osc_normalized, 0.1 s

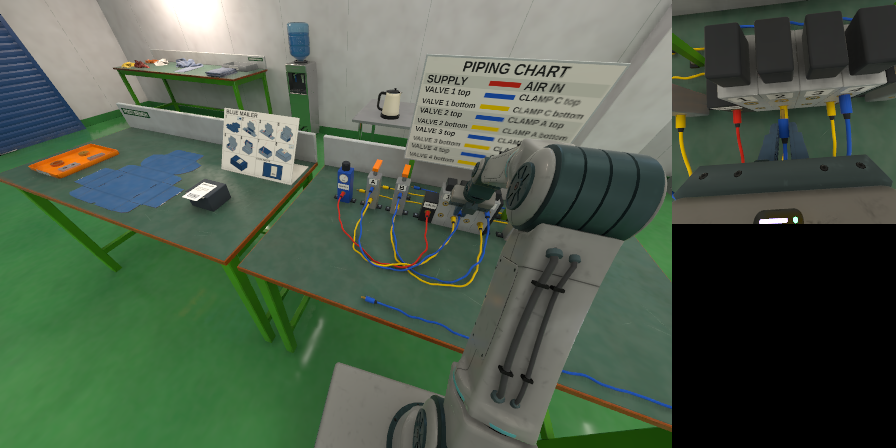R 678 -75 114, 42 -4 -91, -10 -100 0, 14. Base. Camera 3 173 607, 70 20 -68, 27 -96 0

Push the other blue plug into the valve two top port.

[0.016, 0.001, 0.003, 0.000, 0.000, 0.000, 1.00, 0.000, 0.000, 0.000]
